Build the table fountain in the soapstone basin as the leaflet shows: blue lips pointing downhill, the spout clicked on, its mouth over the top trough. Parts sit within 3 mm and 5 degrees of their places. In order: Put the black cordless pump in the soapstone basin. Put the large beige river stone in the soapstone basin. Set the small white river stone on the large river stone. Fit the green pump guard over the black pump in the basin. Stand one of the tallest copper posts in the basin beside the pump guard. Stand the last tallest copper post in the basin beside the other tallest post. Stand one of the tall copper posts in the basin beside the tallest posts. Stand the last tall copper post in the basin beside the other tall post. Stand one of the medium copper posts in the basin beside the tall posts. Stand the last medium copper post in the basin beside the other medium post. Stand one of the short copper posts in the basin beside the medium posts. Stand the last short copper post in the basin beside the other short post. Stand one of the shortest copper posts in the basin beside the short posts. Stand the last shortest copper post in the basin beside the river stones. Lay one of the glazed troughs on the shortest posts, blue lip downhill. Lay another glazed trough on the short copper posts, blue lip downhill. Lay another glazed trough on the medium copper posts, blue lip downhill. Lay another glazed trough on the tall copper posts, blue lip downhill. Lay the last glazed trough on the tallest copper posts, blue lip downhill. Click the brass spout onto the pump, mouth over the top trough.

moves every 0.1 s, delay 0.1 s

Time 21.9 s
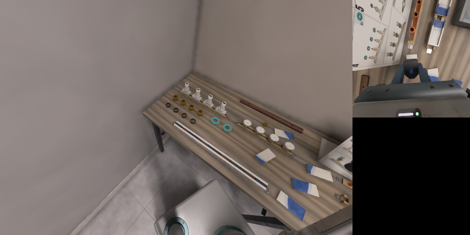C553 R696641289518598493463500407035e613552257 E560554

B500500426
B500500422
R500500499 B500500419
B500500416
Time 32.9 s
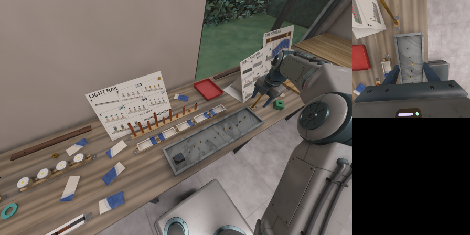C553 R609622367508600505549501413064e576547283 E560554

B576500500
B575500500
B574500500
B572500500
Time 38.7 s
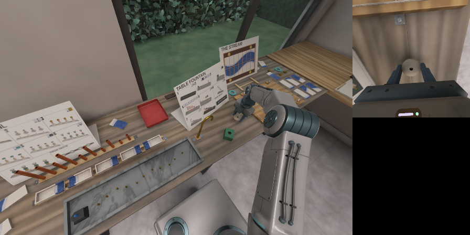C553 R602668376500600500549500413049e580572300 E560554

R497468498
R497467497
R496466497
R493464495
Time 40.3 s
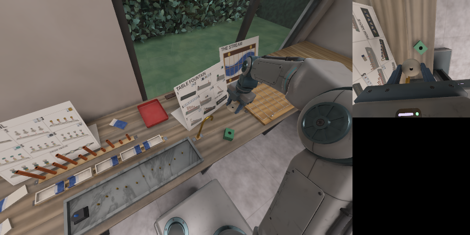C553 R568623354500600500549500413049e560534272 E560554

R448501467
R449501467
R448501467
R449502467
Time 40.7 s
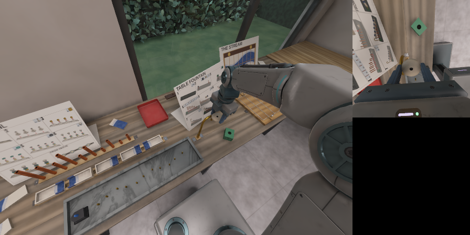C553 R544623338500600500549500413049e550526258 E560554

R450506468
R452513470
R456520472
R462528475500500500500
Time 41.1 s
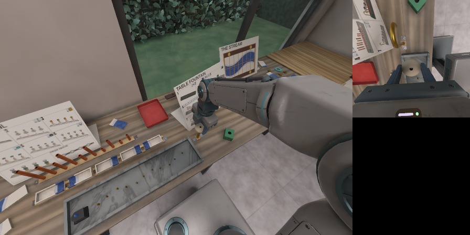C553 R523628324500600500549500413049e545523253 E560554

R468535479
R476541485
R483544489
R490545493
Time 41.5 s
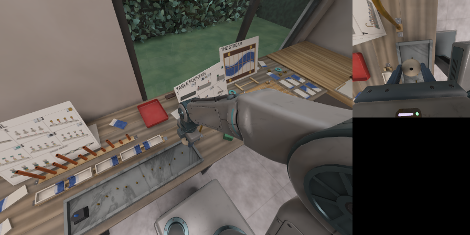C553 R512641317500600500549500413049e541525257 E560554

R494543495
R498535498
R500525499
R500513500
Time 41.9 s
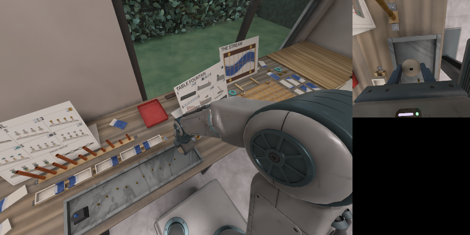C553 R508660315500600500549500413049e536533269 E560554

hold
hold
hold
R500505498
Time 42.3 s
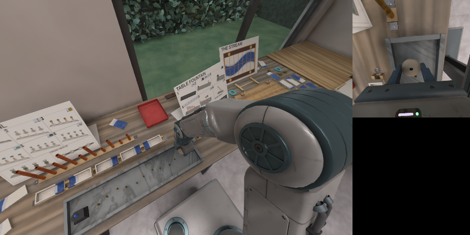C553 R508662315499600500549500413049e535533270 E560554

R500510497
R500512498
R500511499
R501511499
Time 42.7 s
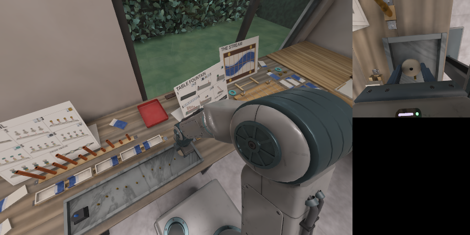C553 R508666314499600500549500413049e534535273 E560554

R501511500
R500511500
R500510500
R500506499
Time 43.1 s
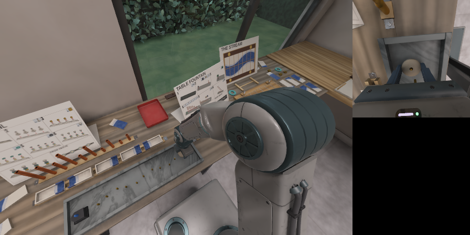C553 R508670314499600500549500413049e533537275 E560554

R500502499
hold
hold
R500500500500500500512
R500498500
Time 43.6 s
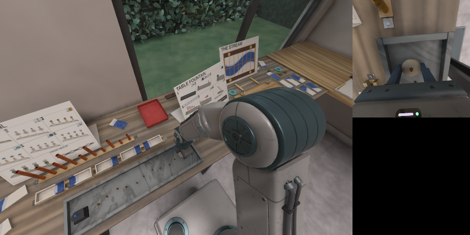C553 R508671314500600500549500413049e532538276 E560554

R500488500
R500477500
R500470499
R500469499
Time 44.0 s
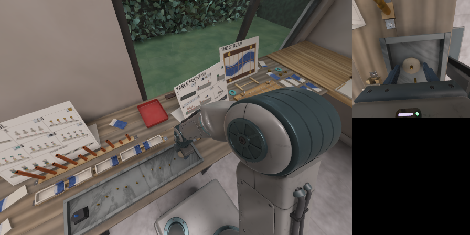C553 R508665314500600500549500413061e534534271 E560554

R500468500
R500466501500499500500
R500464501
R500462500500499500500
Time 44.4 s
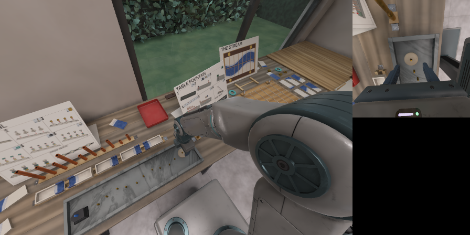C553 R508651314500600500550500413061e538528261 E560554

R500459500500498501500
R500457500500496501497
R500455501501490502500
R501457501502484503495
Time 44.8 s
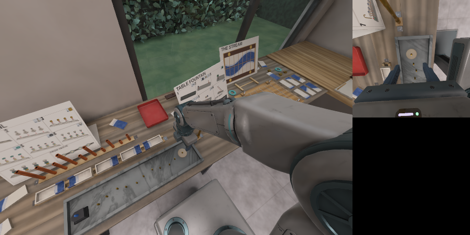C553 R508636314499600501553501415059e541523253 E560554

R501470502504474504500
R501486502505467505497
R500495502505468505500
R501497502505475503500
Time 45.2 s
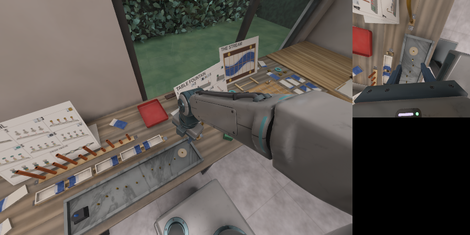C553 R509623315491599505582510443051e545520243 E560554

R500498501503486502500
R500499501501495501500
hold
hold
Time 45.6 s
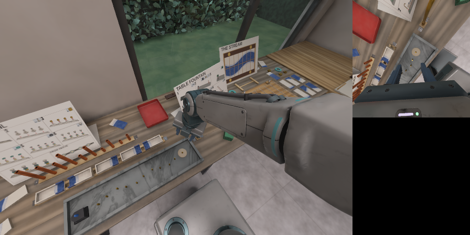C553 R509622315488599507590514459051e546520242 E560554

hold
B502500500
B507500500
B512500500
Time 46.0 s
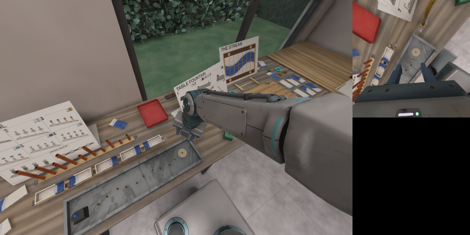C553 R509622315488599507590514459051e546520242 E560554

B517500500
B521500500
B526500500
B530500499
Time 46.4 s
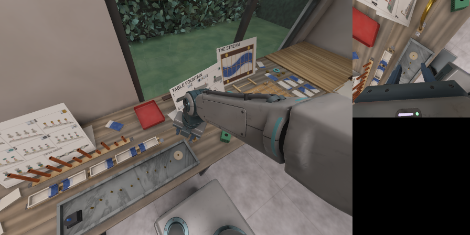C553 R509622315488599507590514459051e546520242 E560554

B535500499
B539500499
B544500500
B548500500
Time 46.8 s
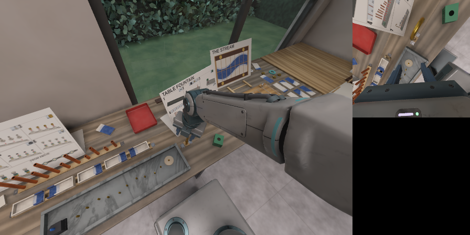C553 R509622315488599507590514459051e546520242 E560554

B551500500
B555500499
B558500499
B562500499
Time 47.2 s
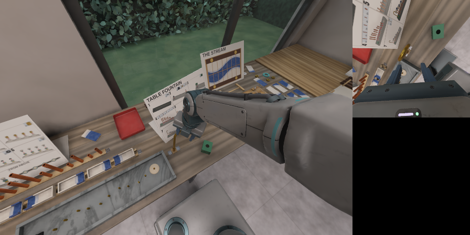C553 R509622315488599507590514459051e546520242 E560554

B564500499
B567500500
B569500500
B572500500
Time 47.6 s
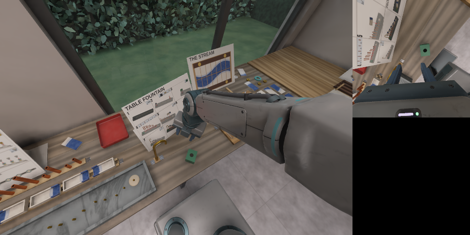C553 R509622315488599507590514459051e546520242 E560554

B573500499
B575500499
B576500499
B577500499
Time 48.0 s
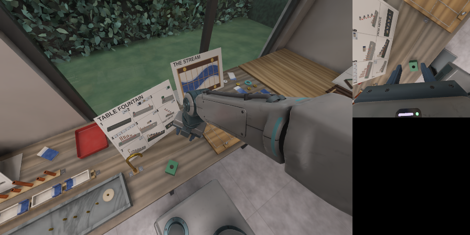C553 R509622315488599507590514459051e542520240 E560554

B577500499
B578500499
B578500500
B577500500
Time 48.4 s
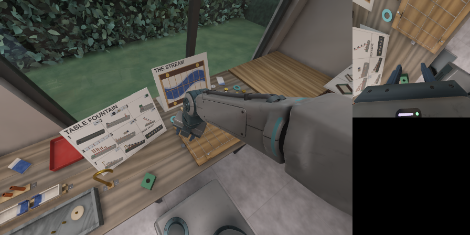C553 R509622315488599507590514459051e542520240 E560554

B577500499
B576500499
B575500499
B573500499
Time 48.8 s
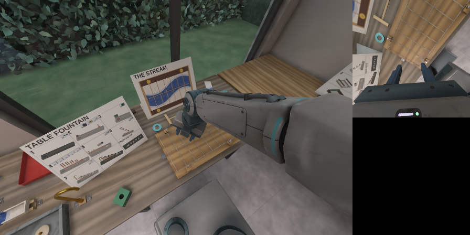C553 R509622315488599507590514459051e542520240 E560554

B571500499
B569500500
B566500500
B564500500
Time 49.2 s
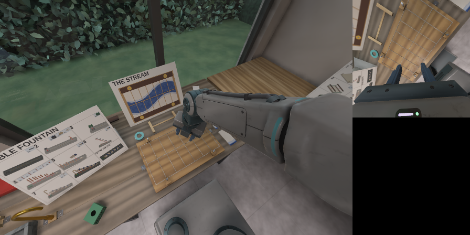C553 R509622315488599507590514459051e543520240 E560554

B561500499
B558500499
B554500499
B551500500
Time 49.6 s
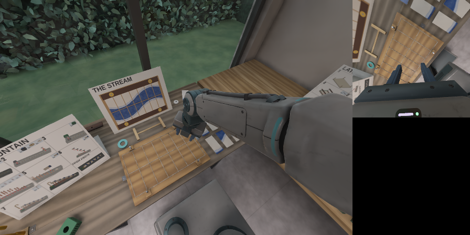C553 R509622315488599507590514459051e543520241 E560554

B547500500
B543500500
B539500500
B534500500
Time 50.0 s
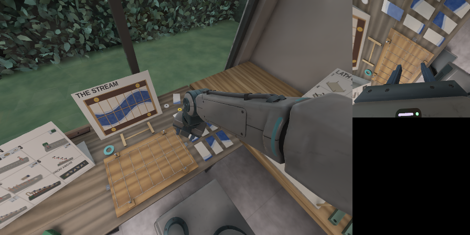C553 R509622315488599507590514459051e546520242 E560554

B530500500
B525500499
B521500500
B516500500
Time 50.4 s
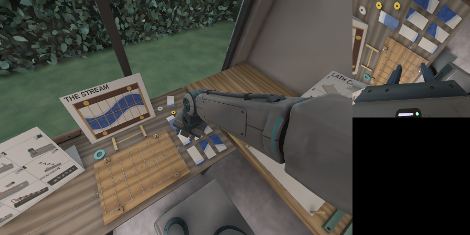C553 R509622315488599507590514459051e545520242 E560554

B511500500
B506500500
hold
hold
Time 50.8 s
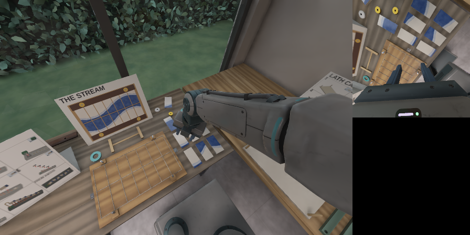C553 R509622315488599507590514459051e546520242 E560554

hold
R494505512502494501500
R488511525503487501500
R481517539505480502500
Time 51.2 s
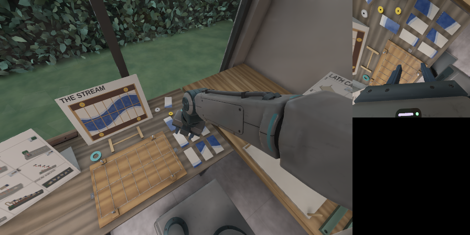C553 R507623319487599508592515465051e546520244 E560554

R477520547507475503500
R475522552508473502500
R474522554508472502500
R473523554509472502500
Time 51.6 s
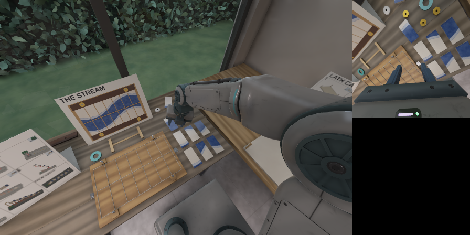C553 R497632338481598511598519501051e545528263 E560554

R474522553510472502500
R474522553511473502500
R473522554512473501500
R473522554512473501500
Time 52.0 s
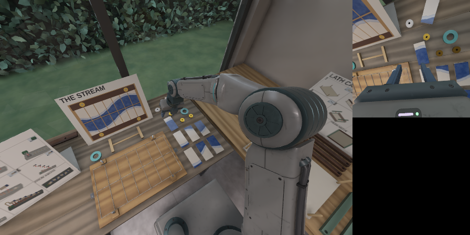C553 R484642363472595516587518547051e544548289 E560554

R473523553512473501500
R474524552512474501500
R476527548512476500500
R480531541511480500500
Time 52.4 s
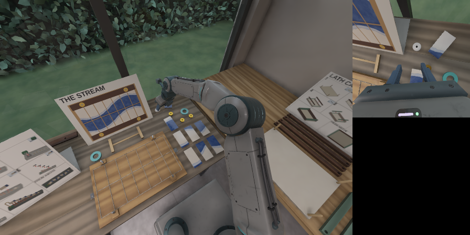C553 R475650383466592519566509574051e541565301 E560554

R484534532509484500500
R491531519506491500500
R495524508504496500500
R499512502
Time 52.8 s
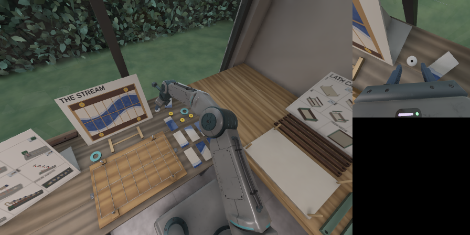C553 R469664394462590521550500586051e535588309 E560554

hold
R500500500
hold
R499502500
R495510502
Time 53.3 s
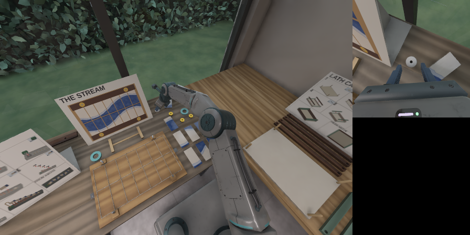C553 R469665394462590522550500587051e535588309 E560554

R491519505
R489523506
R491520505
R495511502500500500500
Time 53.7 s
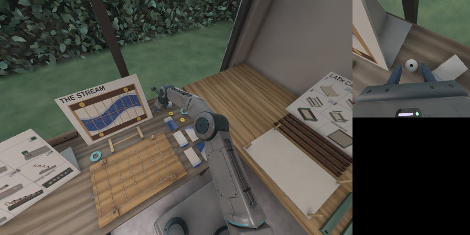C553 R465673396462590522550500587051e529598310 E560554

R499504501500500500478
hold
hold
hold
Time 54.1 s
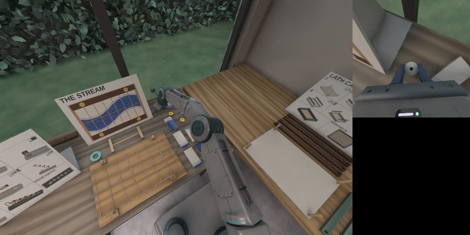C553 R465675397462590522550500587035e529599311 E560554

R500497500500500500491
R500488499
R501477499
R503470497
R505468495
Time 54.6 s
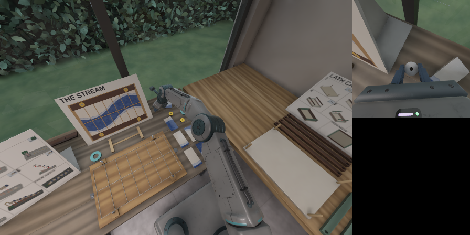C553 R465669397462590522550500587035e530593310 E560554

R509467491
R513467487
R519468481
R523471476
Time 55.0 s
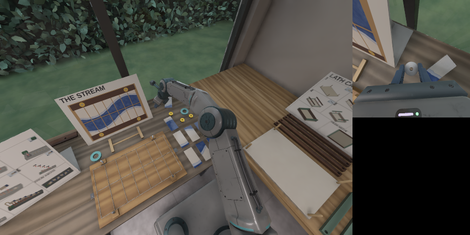C553 R468657393462590522550500587035e535583308 E560554

R529476470
R534481465499500500500
R538487460
R541492457
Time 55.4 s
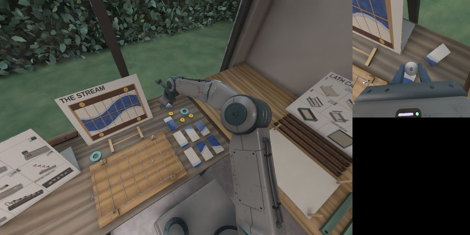C553 R482646379462590522550500586035e552559297 E560554

R542495455
R543496454499500501500
R544497454
R544498454
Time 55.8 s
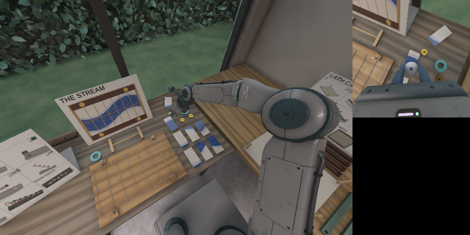C553 R497645363462590522550500586035e563548288 E560554

R543498454
R542497454
R542497455
R541498457
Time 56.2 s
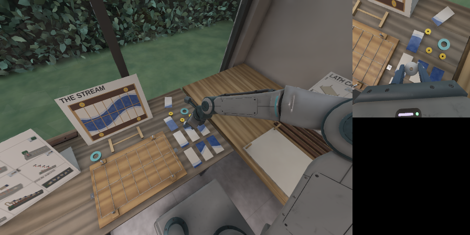C553 R516644343463590522551500586035e576538272 E560554

R534498464
R526498473500499501500
R514499485
hold
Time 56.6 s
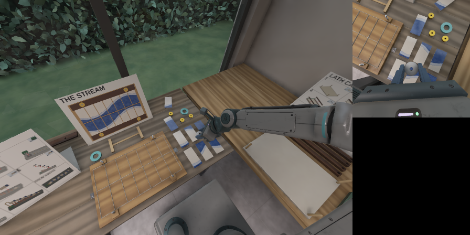C553 R531643327462590522550500587035e586533257 E560554

hold
hold
hold
hold
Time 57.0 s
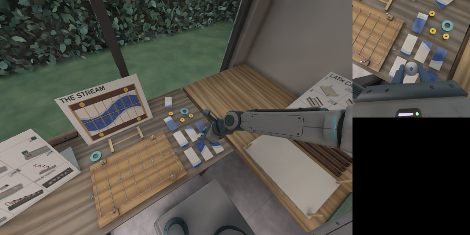C553 R531643327462590522550500587035e586533257 E560554

hold
B497500500
B492500500
B487500500
B483500500
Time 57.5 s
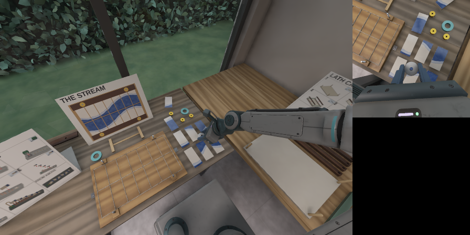C553 R531644327462590522550500587035e586533257 E560554

B479500500
B475500500
B471500500
B467500500
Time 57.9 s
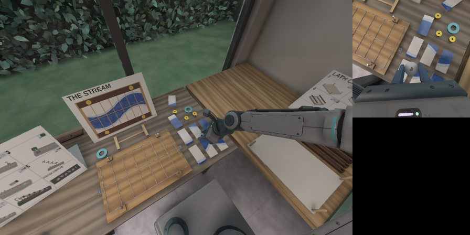C553 R531644327462590522550500587035e586533257 E560554

B462500500
B459500500
B455500500
B452500500
